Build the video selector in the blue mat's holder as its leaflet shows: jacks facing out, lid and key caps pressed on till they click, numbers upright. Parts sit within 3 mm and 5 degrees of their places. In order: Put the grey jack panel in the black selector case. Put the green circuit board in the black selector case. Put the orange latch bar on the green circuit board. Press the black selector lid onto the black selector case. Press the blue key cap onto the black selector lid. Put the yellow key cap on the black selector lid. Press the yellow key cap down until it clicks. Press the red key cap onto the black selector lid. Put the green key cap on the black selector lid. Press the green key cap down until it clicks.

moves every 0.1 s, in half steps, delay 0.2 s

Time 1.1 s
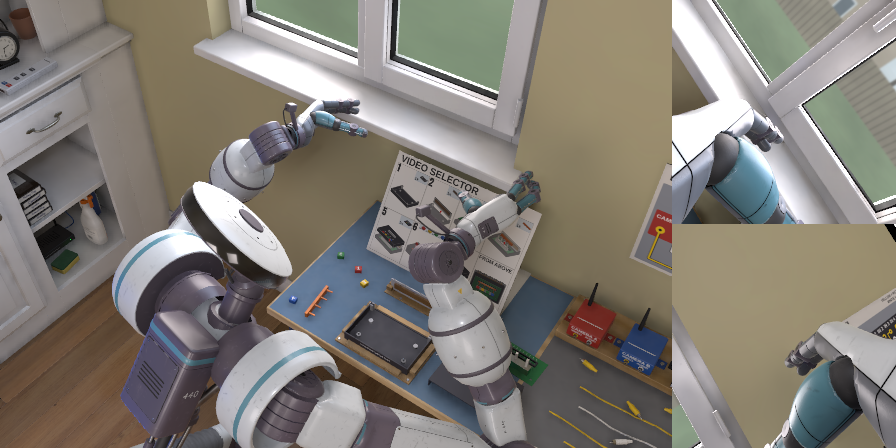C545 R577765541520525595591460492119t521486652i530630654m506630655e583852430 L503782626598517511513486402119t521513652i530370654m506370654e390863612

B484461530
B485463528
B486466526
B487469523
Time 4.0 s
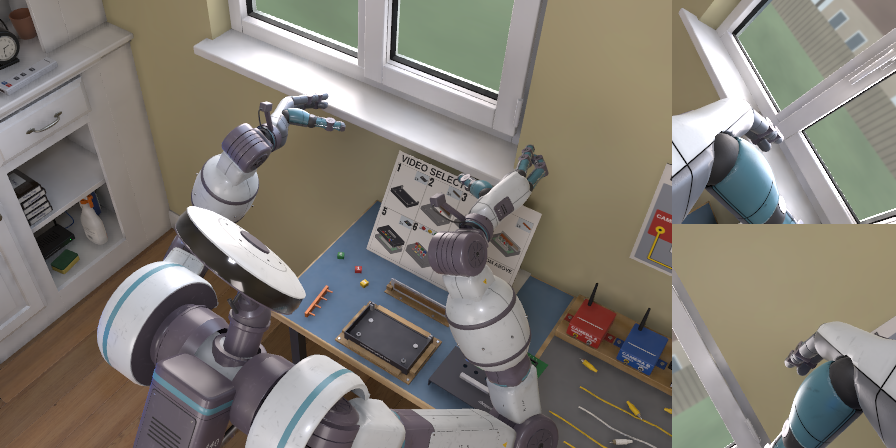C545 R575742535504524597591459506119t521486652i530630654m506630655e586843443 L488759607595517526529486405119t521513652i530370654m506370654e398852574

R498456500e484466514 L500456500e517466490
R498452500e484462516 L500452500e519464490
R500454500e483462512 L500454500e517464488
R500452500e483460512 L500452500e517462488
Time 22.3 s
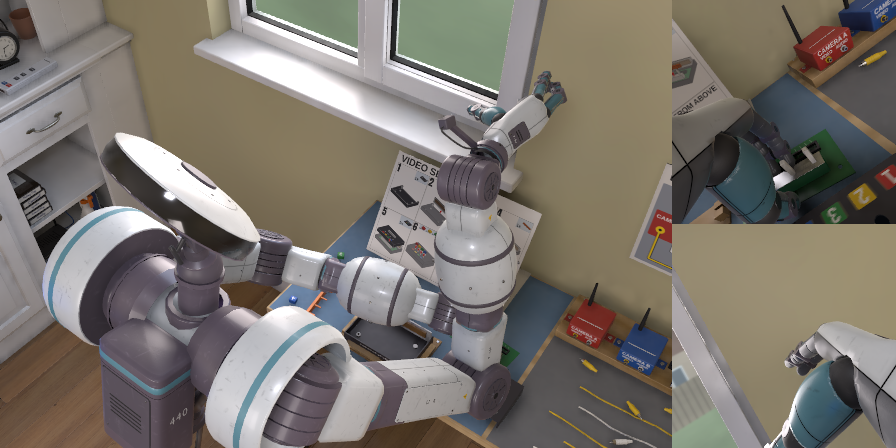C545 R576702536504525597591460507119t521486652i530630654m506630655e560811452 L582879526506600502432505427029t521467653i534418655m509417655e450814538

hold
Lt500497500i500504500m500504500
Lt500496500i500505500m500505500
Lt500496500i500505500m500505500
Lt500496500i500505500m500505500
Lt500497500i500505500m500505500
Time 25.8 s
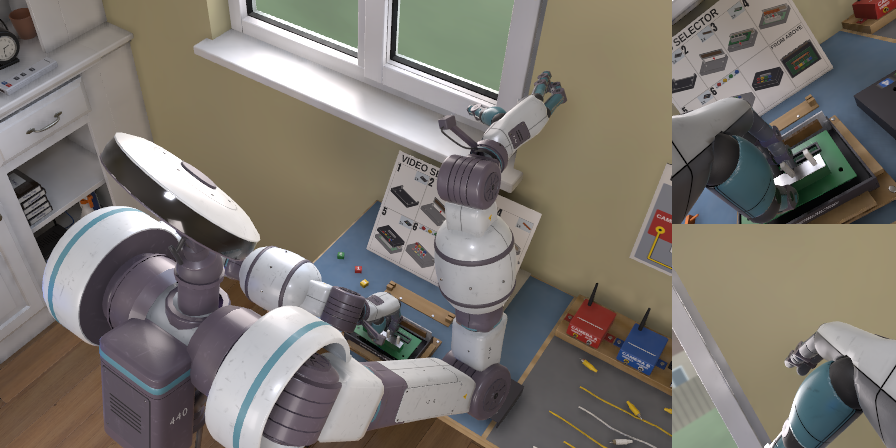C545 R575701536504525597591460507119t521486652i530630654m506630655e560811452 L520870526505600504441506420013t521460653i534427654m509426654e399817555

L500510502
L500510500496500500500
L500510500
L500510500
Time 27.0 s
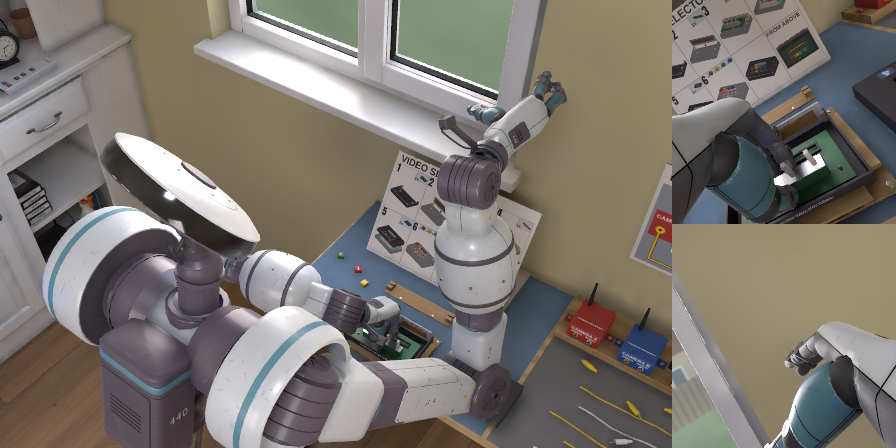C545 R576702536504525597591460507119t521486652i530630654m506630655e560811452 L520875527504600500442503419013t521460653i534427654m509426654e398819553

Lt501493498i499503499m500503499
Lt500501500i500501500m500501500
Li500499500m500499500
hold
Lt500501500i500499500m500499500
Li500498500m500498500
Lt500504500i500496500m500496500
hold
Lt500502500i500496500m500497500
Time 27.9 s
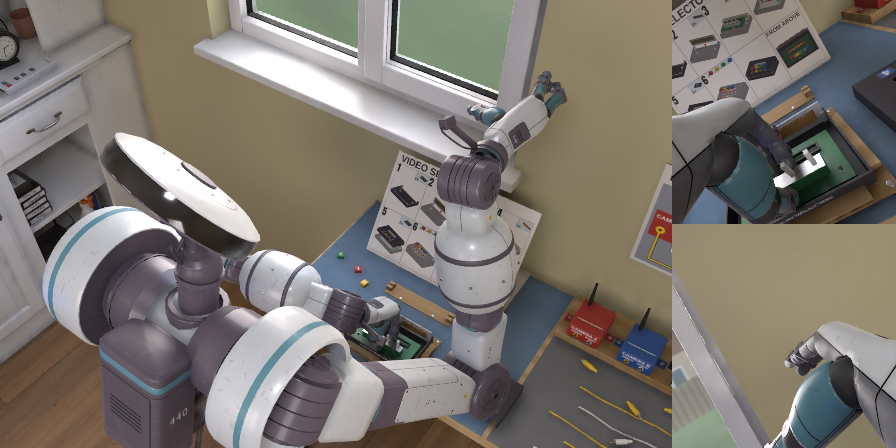C545 R576702536504525597591460507119t521486652i530630654m506630655e560811452 L520876527504600500442503419019t521463653i534424655m510423654e398819553

Li500498500
L500488500
L500466500i500499500e507488513
L500448500e508480517
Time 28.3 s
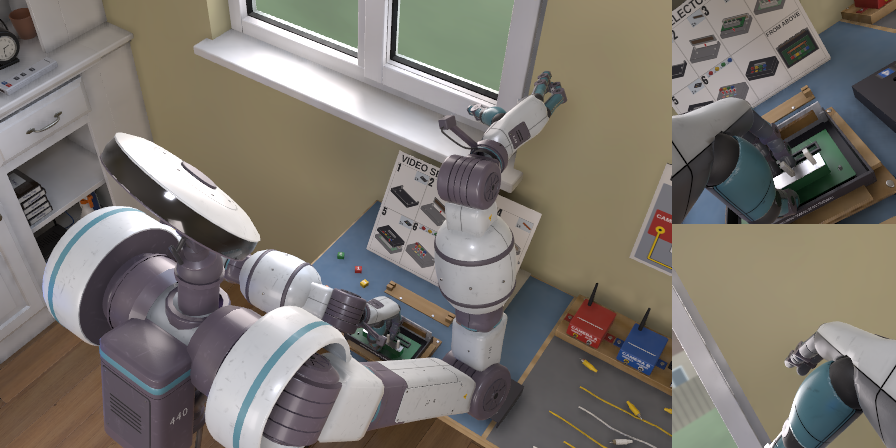C545 R576702536504525597591460507119t521486652i530630654m506630655e560811452 L520875527504600500442503419023t521465653i534420655m510420654e398819553

L500440502t501500500e510478517
L500452502
L500474502
Lt500499500
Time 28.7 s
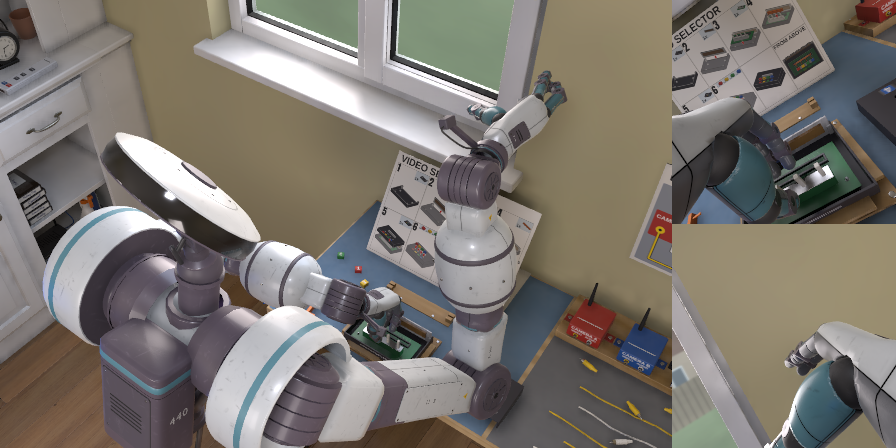C545 R576701536504525597591460507119t521486652i530630654m506630655e560811452 L520864527505600500442503419024t521465653i534420655m510420654e399815556

hold
L500500500
hold
Lt499505501i499493502m499504497
Lt499520503i497476504m498518483
Lt500537502i494465502m498525462
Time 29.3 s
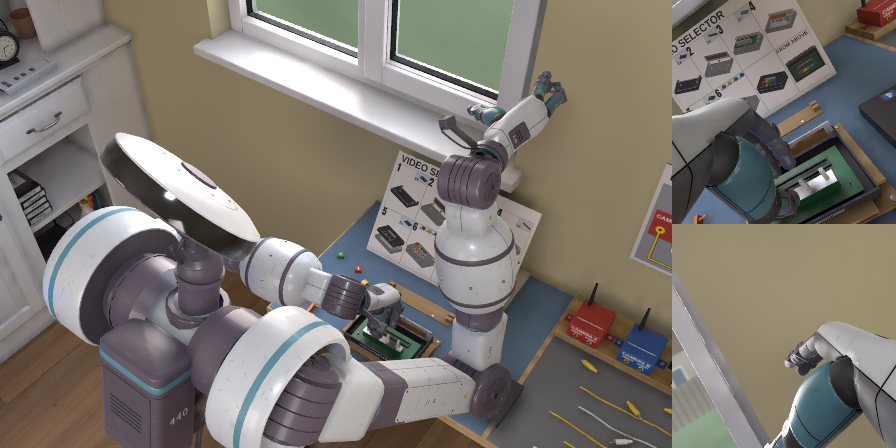C545 R576701536504525597591460507119t521486652i530630654m506630655e560811452 L520863527504600500442503419023t522464653i534420655m510420654e399815557

Lt501540498i493463497m499517452
Lt501532496i493473495m501508458
Li493485495m501500478
Li495494498m501501490
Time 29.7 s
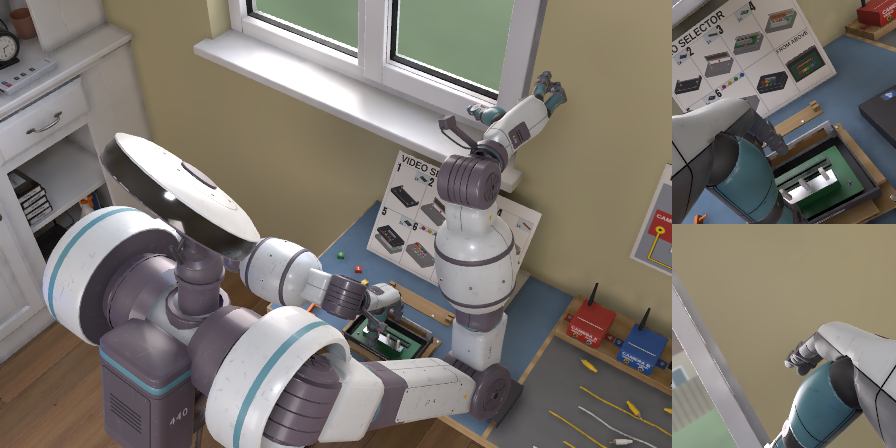C545 R576701536504525597591460507119t521486652i530630654m506630655e560811452 L520864527504600500442503419068t521502655i527381656m507445609e399815557

hold
hold
hold
L480504514504498496500
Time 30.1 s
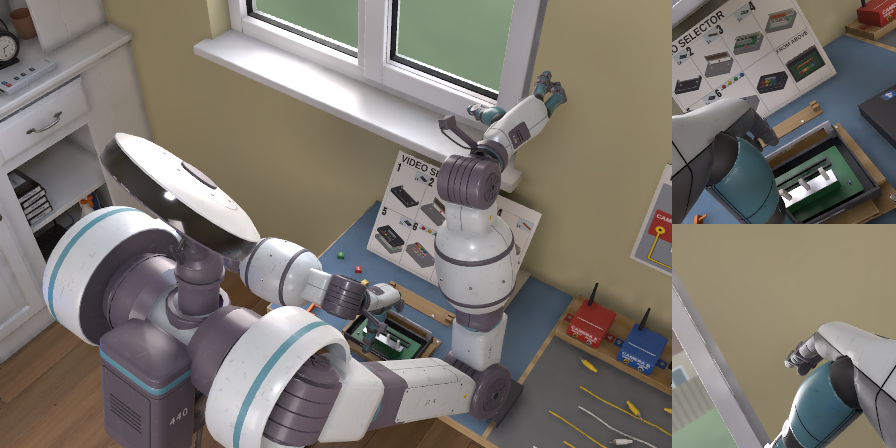C545 R576701536504525597591460507119t521486652i530630654m506630655e560811452 L520864527504600500442503419085t522514652i522370653m509446593e399815557

L458506532509498491500
L432512549515496488500e409486508
L419512560518496484500e392478509
L408516567520494486500e381472503
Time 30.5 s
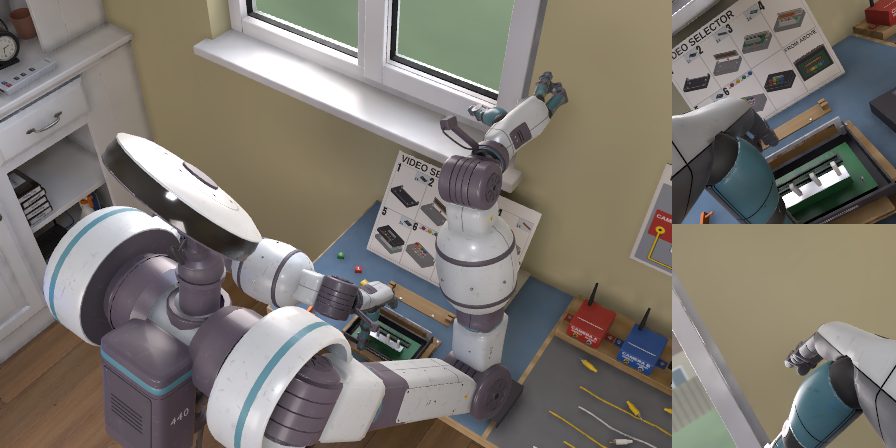C545 R576702536504525597591460507119t521486652i530630654m506630655e560811452 L513865532509599506443510418085t522514652i522371653m509446593e389814558

L406516570517494490500e383468500
L411514575507494509500e415458509
L416518573495492528500e451454521
L428512573490490537500e479454526
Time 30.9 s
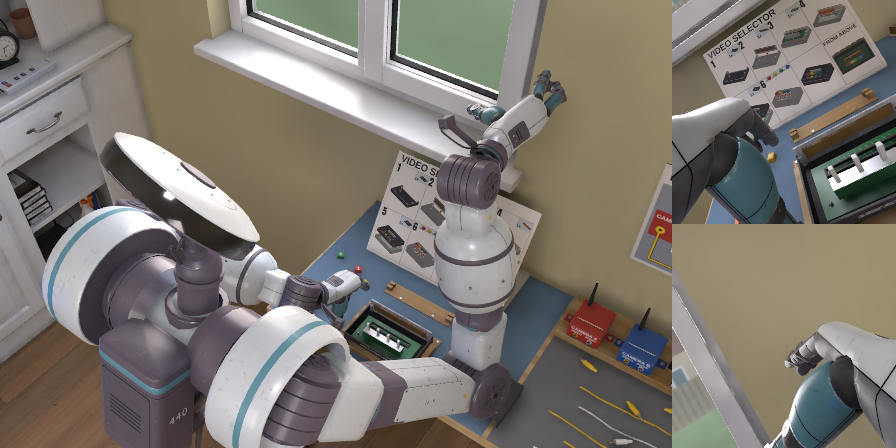C545 R575701536504525597591460507119t521486652i530630654m506630655e560811452 L495868547513598517447521418085t522514652i522371653m509446593e368807559

L437512562490492537500e490460521
L451510547490494533500
L462514534493494527500
L475520523
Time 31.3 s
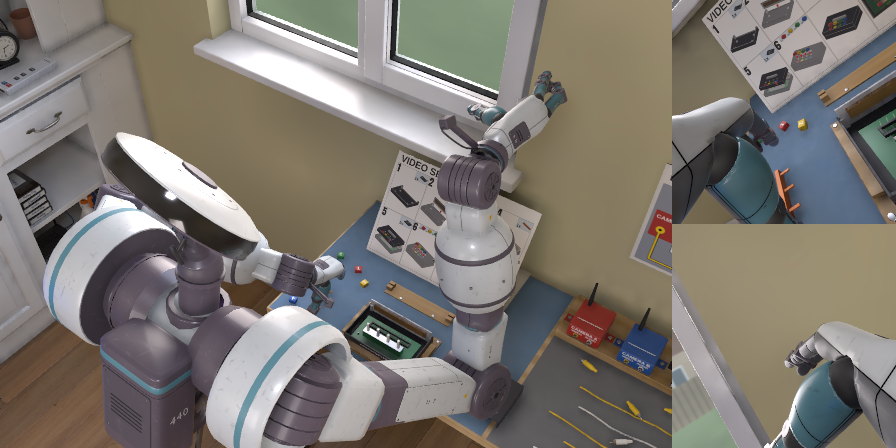C545 R576701536504525597591460507119t521486652i530630654m506630655e560811452 L482870559490599511448504414085t522514652i522371653m509446593e364799563

L484524514499498506500
L491518507
L498508502
hold
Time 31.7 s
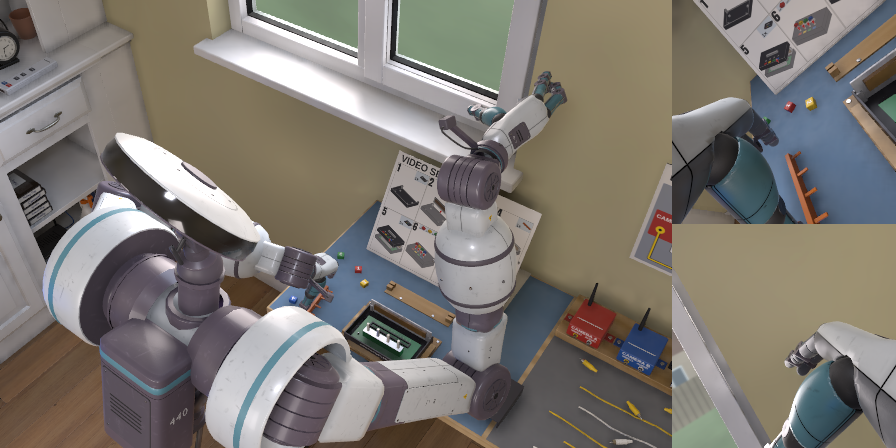C545 R576702536504525597591460507119t521486652i530630654m506630655e560811452 L477874563483598509450499413085t522514652i522371653m509446593e364799563

hold
hold
L500516500
L500530500
L500536498
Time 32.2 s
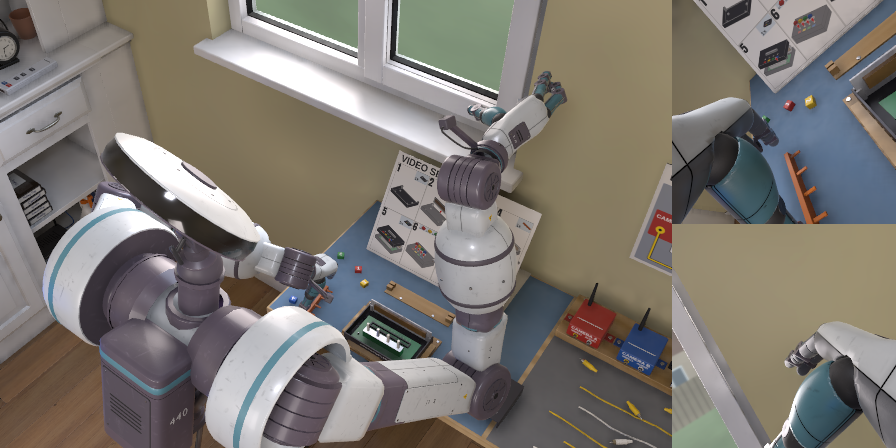C545 R576701536504525597591460507119t521486652i530630654m506630655e560811452 L478875563483598509450499413085t522514652i522371653m509446593e364800563

L502524500e506506499
L500514500
hold
hold
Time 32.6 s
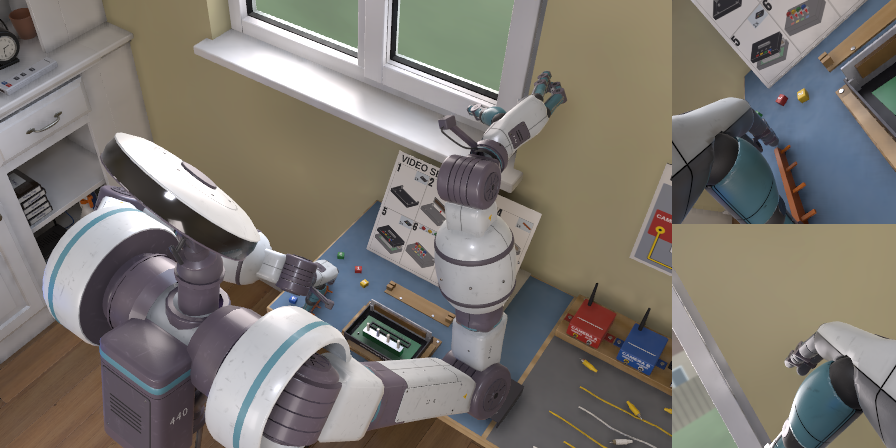C545 R576702536504525597591460507119t521486652i530630654m506630655e560811452 L478880563483598509450499413085t522514652i522371653m509446593e365801562

hold
Lt500492502i500503501
Lt500490501i500504501
Li500504501
Lt500495500i500503501
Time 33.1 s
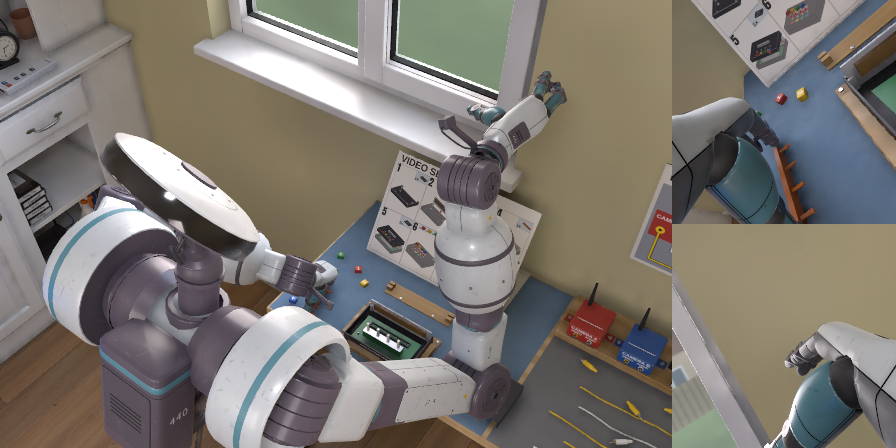C545 R576701536504525597591460507119t521486652i530630654m506630655e560811452 L478880563483598509450499413078t522508653i522373654m509446593e365801562

Lt499500500i500504501
Lt500496501i500507502m500500499
Lt500492501i500510502m500500496
Lt501488502i500510502
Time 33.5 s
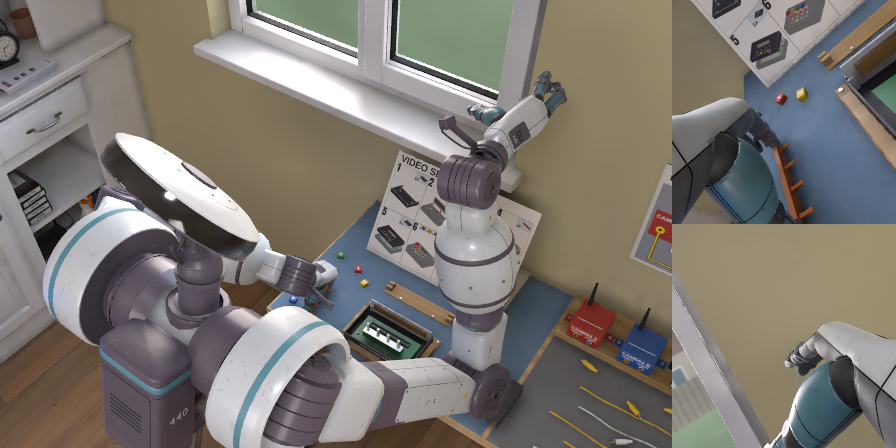C545 R576701536504525597591460507119t521486652i530630654m506630655e560811452 L478880563483598509450499413073t521506653i522377655m509446593e365801562

L502488500t500488502m500500496
L504466498m500500496
L513450493500508500500m500500496
L522452484500524500500t500490501i500510502m500500496
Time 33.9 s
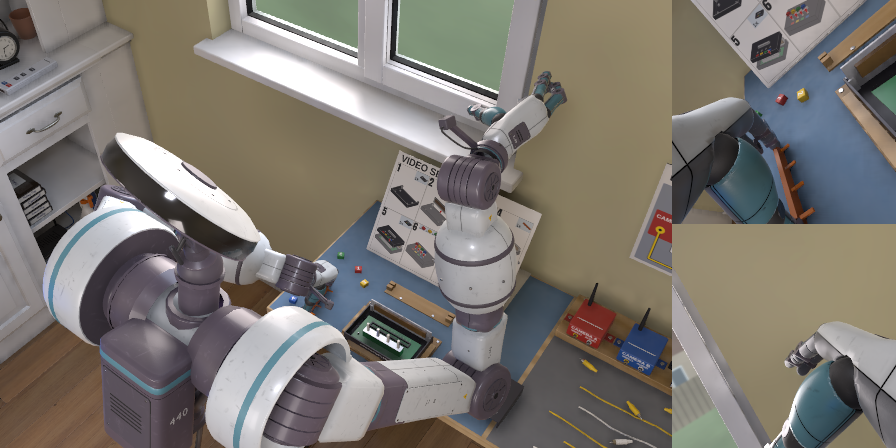C545 R576702536504525597591460507119t521486652i530630654m506630655e560811452 L478878563483598509450499413071t522504653i521378655m509446588e365801563

L535460476500542500500e502470518
L548466469500554500500m500500496e508468521
L558466464500560500500e514468522
L561466460500562500500t500489502m500500496e516468520
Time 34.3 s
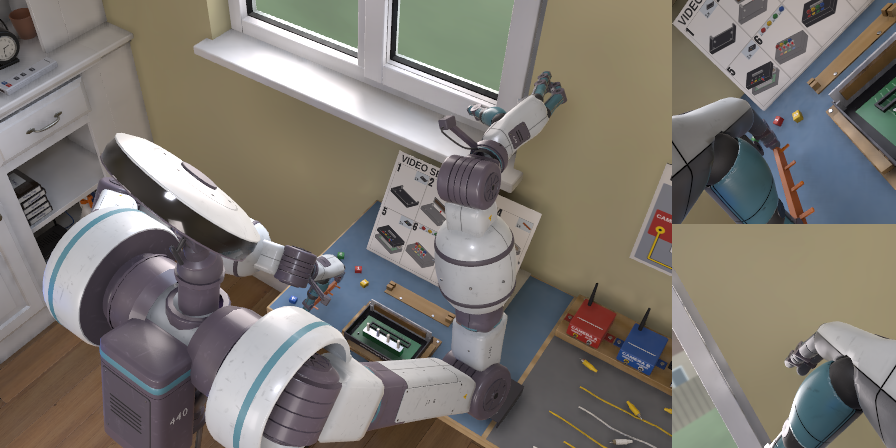C545 R575701536504525597591460507119t521486652i530630654m506630655e560811452 L484869558486598514430500428072t522504653i521378655m509446584e365796566

L561466460498564500500e518466522
L561468460498564500500m500499498e522466522
L559476460498564500500e526466523
L560482462498564498500e532466524
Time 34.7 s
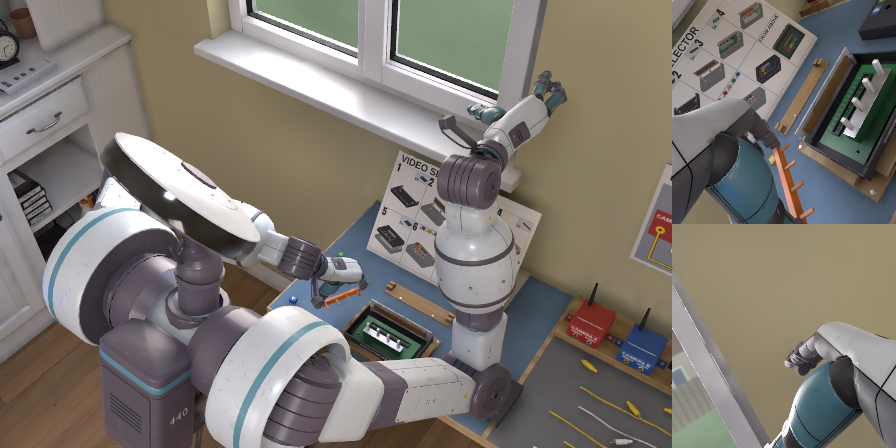C545 R576702536504525597591460507119t521486652i530630654m506630655e560811452 L496863550492598519407499464072t521504654i521378655m509445580e370789570

L560492462498564498500e540466522
L561500460496564500500e550466523
L562500462498564500500e560458525
L560504462498562500500e570454526
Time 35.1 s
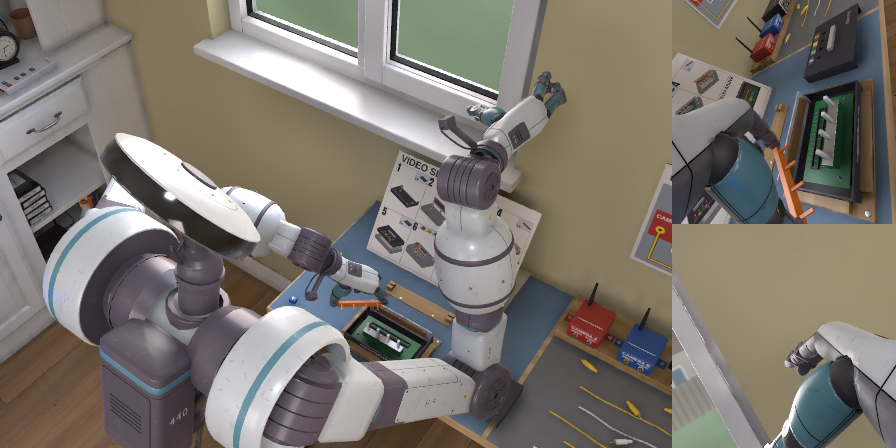C545 R575701536504525597591460507119t521486652i530630654m506630655e560811452 L509860543501598520400500507072t521504654i521378655m509445579e378783574

L554504466498560500500
L545506471496556500500
L537514478496546500500
L530528481498532500500
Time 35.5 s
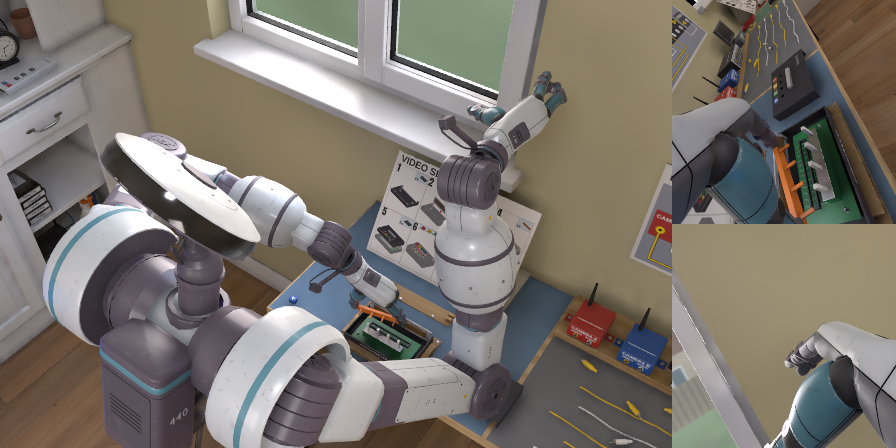C545 R576702536504525597591460507119t521486652i530630654m506630655e560811452 L520861535510598518411500546072t521504654i521378655m509445579e392774579

L522540484498518500500
L513544491
L504536498
hold
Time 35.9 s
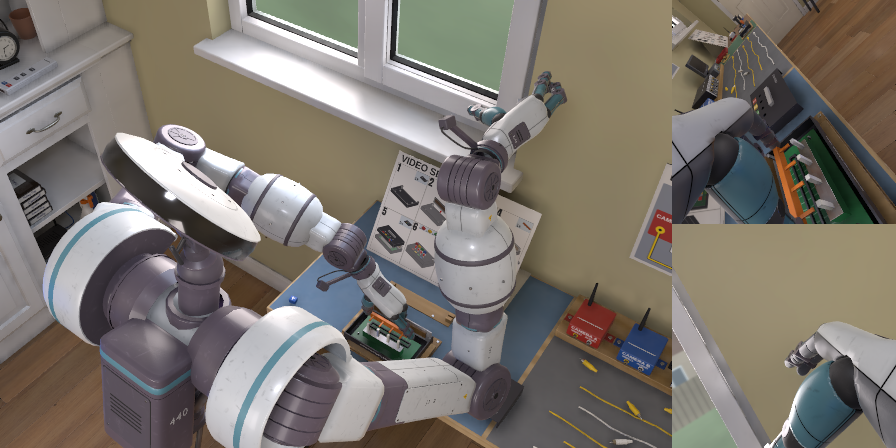C545 R576702536504525597591460507119t521486652i530630654m506630655e560811452 L525867532513598515419501559072t521504654i521378655m509445579e401773578

hold
hold
hold
hold
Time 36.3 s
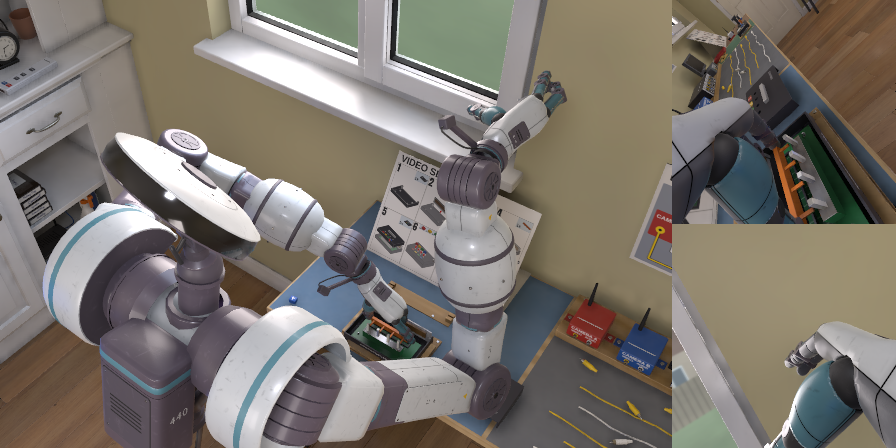C545 R575701536504525597591460507119t521486652i530630654m506630655e560811452 L525870532513598515419502559072t521504654i521378655m509445579e401774578

L502502500498498502500
L502504502
L502506502498498502500
L500508502
L500510500
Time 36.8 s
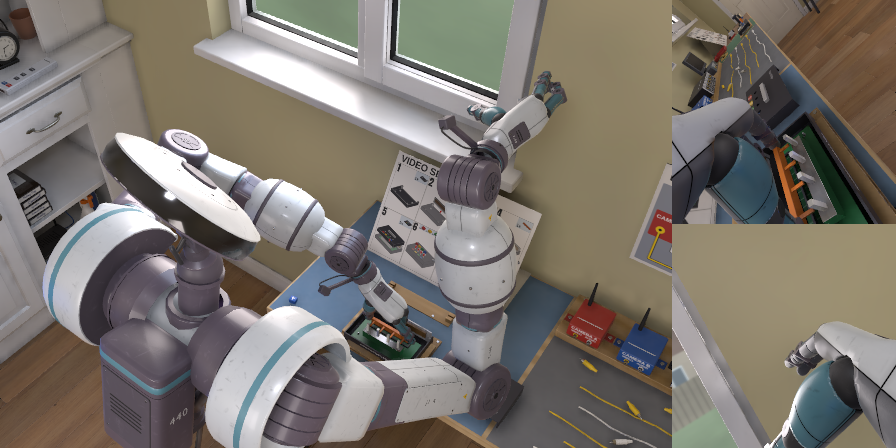C545 R576702536504525597591460507119t521486652i530630654m506630655e560811452 L525870533512598514419501558072t521504654i521378655m509445579e402775578

L500512500
L500512500
L500510500
L500510498
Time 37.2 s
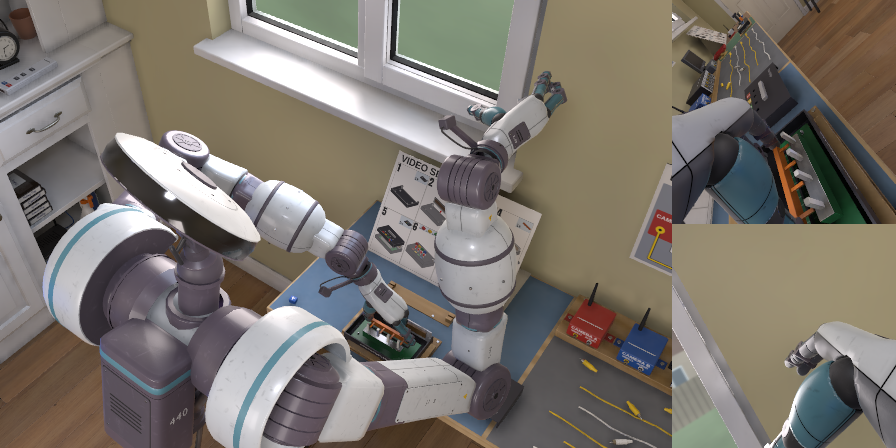C545 R576701536504525597591460507119t521486652i530630654m506630655e560811452 L525872533512598514418501558072t521504654i521378655m509445579e402776578

L500510498e504500498
L500512498e506502499
L500500500
hold
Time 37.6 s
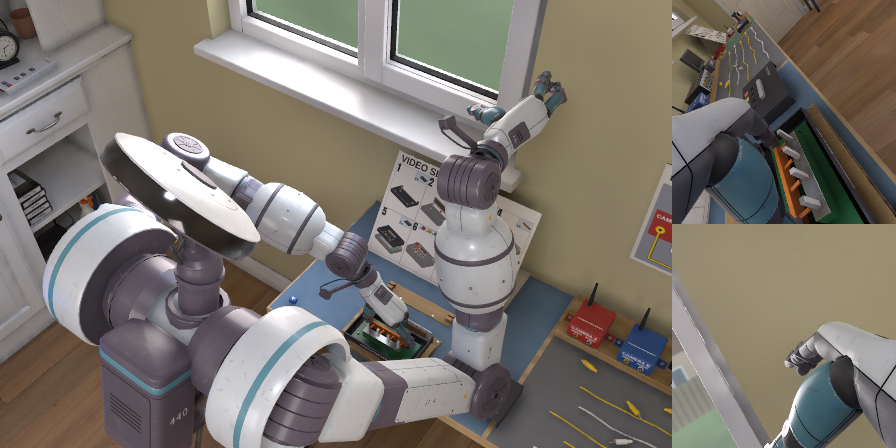C545 R576701536504525597591460507119t521486652i530630654m506630655e560811452 L525874533512598514418502558072t521504654i521378655m509445579e403776577

hold
hold
hold
hold
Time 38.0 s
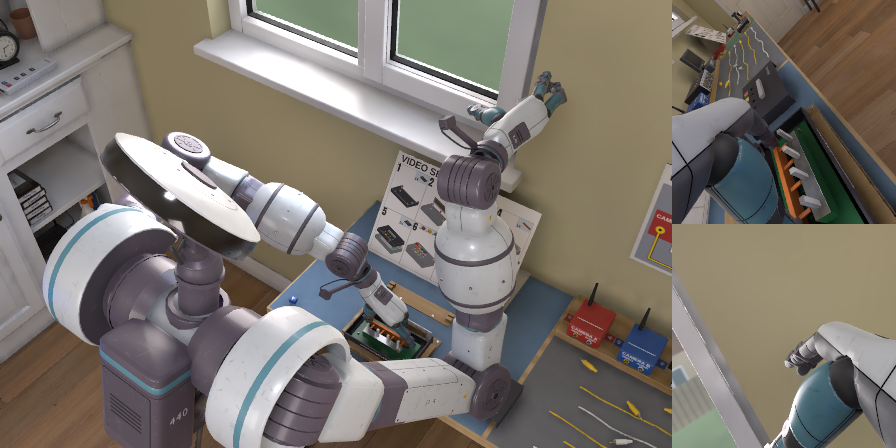C545 R576702536504525597591460507119t521486652i530630654m506630655e560811452 L525874533512598514418502558072t521504654i521378655m509445579e402776577

hold
L500500500504500496500
L500500500511500493500
L498498500515498490500
L498496500515498490500
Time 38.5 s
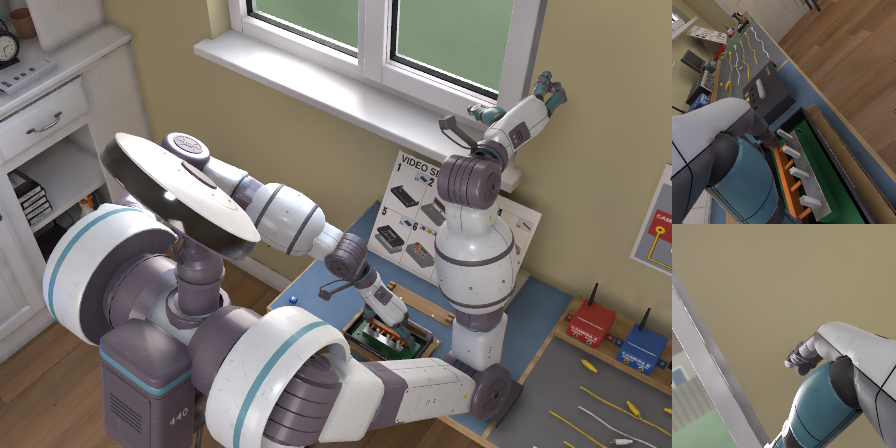C545 R576702536504525597591460507119t521486652i530630654m506630655e560811452 L525874533514598517419502558072t521504654i521378655m509445579e401778577

L498498500511498491500
hold
hold
hold
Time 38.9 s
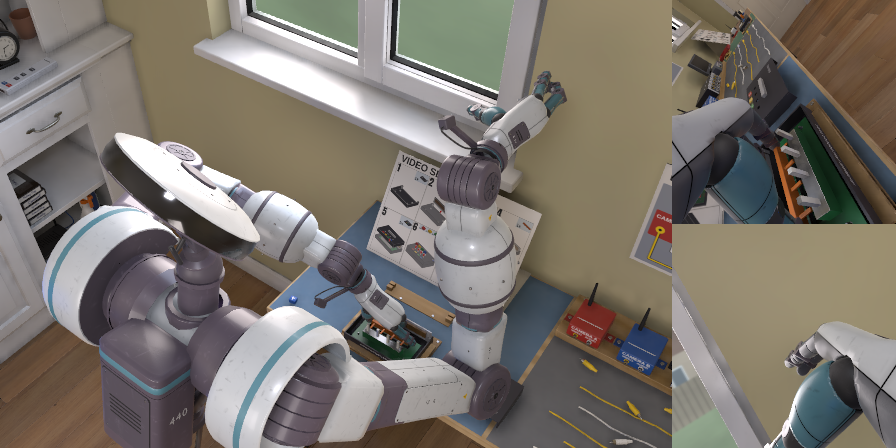C545 R575701536504525597591460507119t521486652i530630654m506630655e560811452 L525873533519595524418502557072t521504654i521378655m509445579e397782576

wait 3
L500502498
L500506498
L500508498
L500508500
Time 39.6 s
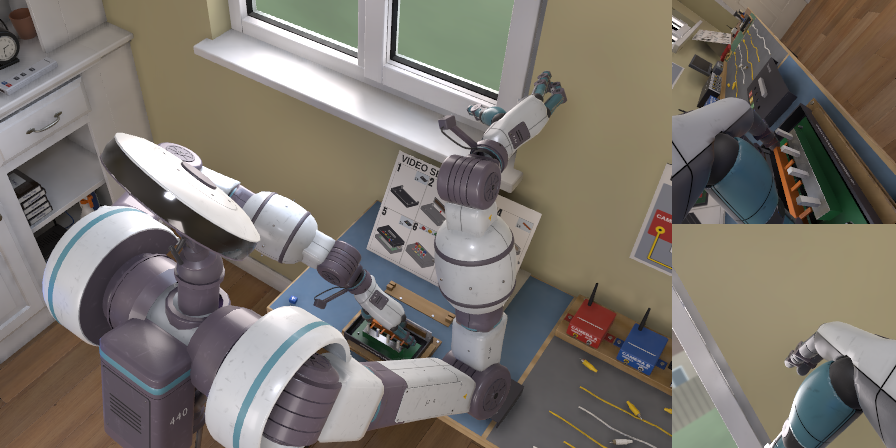C545 R576701536504525597591460507119t521486652i530630654m506630655e560811452 L525874533519595524418502557072t521504654i521378655m509445579e397783575

L500508500
hold
hold
hold
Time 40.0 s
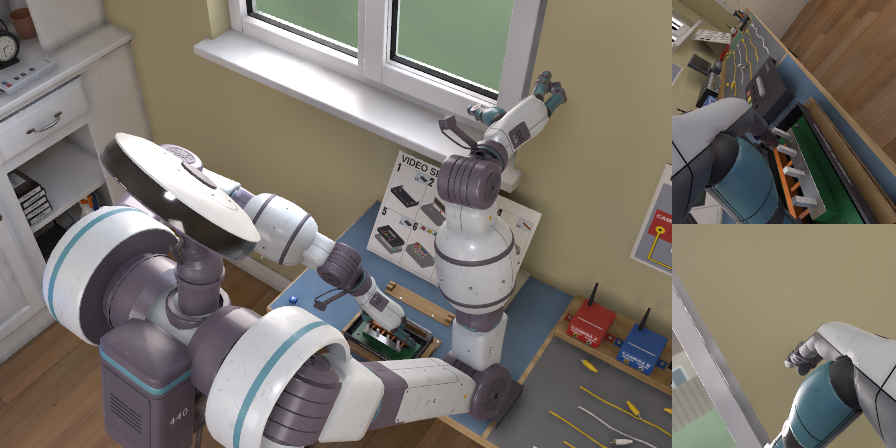C545 R576701536504525597591460507119t521486652i530630654m506630655e560811452 L525875533519595524418502557072t521504654i521378655m509445579e397783575

Lt501493501i500506501
Lt500498500i500501500
Lt500501500i500499500
hold
Lt500501500
Li500499500
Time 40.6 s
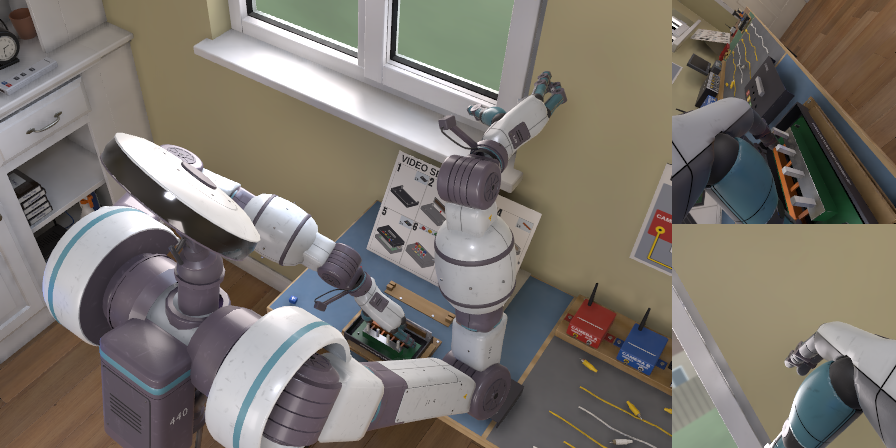C545 R576702536504525597591460507119t521486652i530630654m506630655e560811452 L525875533519595524418502557075t520506653i521376654m509445579e397783575

Lt500503500i500497499
Lt501504500i501496499
Li500498500
Lm500500502
